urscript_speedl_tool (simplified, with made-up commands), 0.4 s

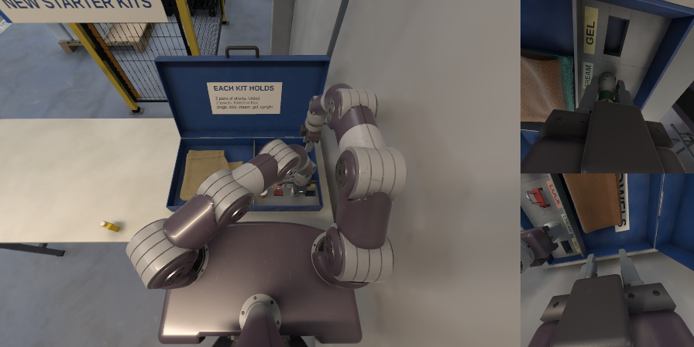R 206 747 536, 0 100 -1, 0 1 100, 42. L 164 887 377, 0 100 1, 0 1 -100, 33. Base. Head 0 62. Camera 1753, 0 88 47, 100 0 0

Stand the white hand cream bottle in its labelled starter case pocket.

right: speedl(in_tool([0.000, 0.000, 0.000, 0.00, 0.00, 0.00]), a=5)
right: rq_move(140)
left: speedl(in_tool([0.000, 0.000, 0.000, -0.01, 0.00, 0.00]), a=5)
left: rq_move(136)
set_base([0.000, 0.000, 0.000])
set_head([0.00, 0.00])
